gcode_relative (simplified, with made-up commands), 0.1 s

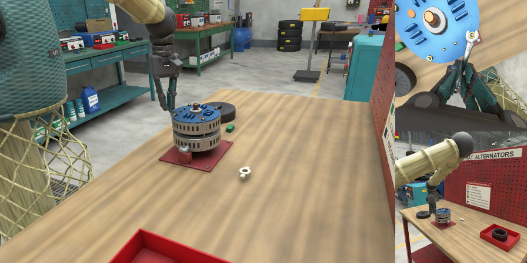R 625 -162 150, -2 -1 -100, -91 -42 2, 10. Camera 802 -954 424, -10 90 -42, 100 9 -4

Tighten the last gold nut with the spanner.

G91 G1 X1.5 Y0.5 Z-0.1 A0.0 B0.3 C-1.4 S0.4
